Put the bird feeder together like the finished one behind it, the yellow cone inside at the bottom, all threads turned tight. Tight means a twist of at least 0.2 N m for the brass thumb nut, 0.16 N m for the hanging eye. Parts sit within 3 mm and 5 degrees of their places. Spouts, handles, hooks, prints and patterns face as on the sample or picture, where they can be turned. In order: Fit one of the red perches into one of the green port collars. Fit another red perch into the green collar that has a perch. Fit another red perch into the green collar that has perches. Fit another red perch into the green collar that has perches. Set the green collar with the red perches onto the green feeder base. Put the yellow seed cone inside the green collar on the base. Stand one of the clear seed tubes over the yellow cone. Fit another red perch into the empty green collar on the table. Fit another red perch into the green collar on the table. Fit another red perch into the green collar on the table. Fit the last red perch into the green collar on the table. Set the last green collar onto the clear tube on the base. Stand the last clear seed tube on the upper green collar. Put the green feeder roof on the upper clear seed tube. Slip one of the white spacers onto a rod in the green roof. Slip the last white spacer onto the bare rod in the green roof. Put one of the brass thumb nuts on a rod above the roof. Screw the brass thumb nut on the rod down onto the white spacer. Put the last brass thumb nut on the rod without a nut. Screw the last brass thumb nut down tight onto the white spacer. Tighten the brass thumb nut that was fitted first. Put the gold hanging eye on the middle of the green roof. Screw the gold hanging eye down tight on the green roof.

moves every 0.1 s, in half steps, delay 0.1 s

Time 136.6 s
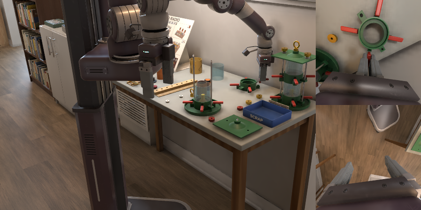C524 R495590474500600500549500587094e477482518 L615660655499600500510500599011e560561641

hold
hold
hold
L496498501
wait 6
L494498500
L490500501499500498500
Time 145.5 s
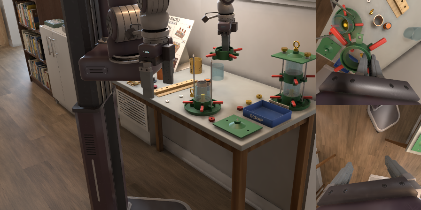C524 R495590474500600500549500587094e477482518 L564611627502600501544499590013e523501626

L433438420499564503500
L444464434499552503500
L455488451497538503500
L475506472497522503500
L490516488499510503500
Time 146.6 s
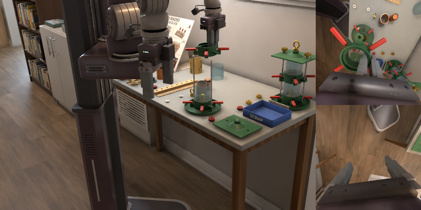C524 R495590474500600500549500587094e477482518 L549604609500600500581500558013e510489618

hold
L501500502
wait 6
L493502504
L483506507
Re500502500 L480510508e504496501
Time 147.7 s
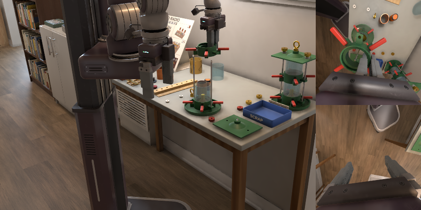C524 R495590474500600500549500587094e477482518 L549604610500600500581500558013e510489618

L481514508500498500500e510498499
L485520507e514504498
Re500502500 L490522503e520506496
L494522502e524508497
L498520501e524508497
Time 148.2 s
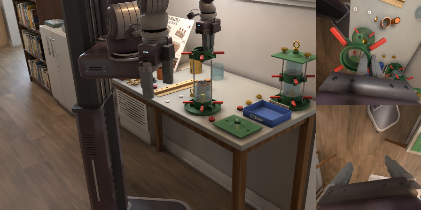C524 R495590474500600500549500587094e477483518 L545609611500600500581500559013e513490618

L500518500e520510496
L500516500e516512497
L498510501e508508500
Le506506498
hold
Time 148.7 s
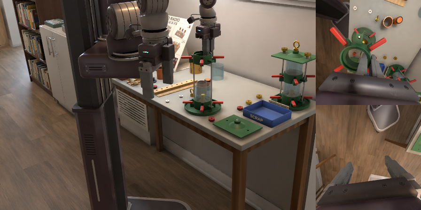C524 R495590474500600500549500587094e477483518 L545613611500600500581501559013e517491617

hold
L499502503
L499498503
L499488503
L498478501
L502470499
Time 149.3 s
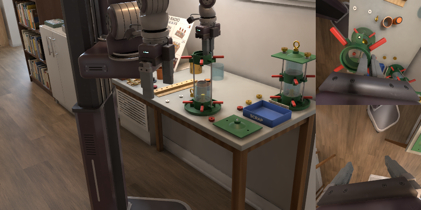C524 R495590474500600500549500587094e477483518 L545612612500600500581500559013e516491617

L507470496
L516472491
L523474487
L520482490
L511490495
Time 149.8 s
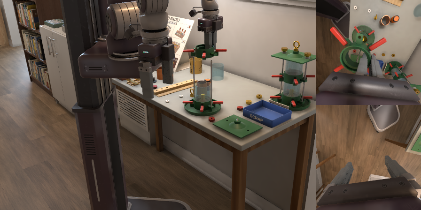C524 R495590474500600500549500587094e477483518 L548605610500600500581500559013e512488617

L506494498
hold
hold
hold
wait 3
Re496508508 L491504505e489508504
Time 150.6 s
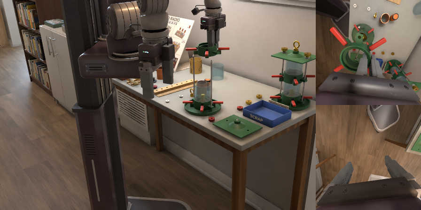C524 R495590474500600500549500587094e477483518 L550603609500600500581500559013e512487617

L482508510e489506504
Re499504503 L478512511e499500503
Re500502500 L480514510e513498500
L484522509e516506499
Re500504500 L490524507e522508497
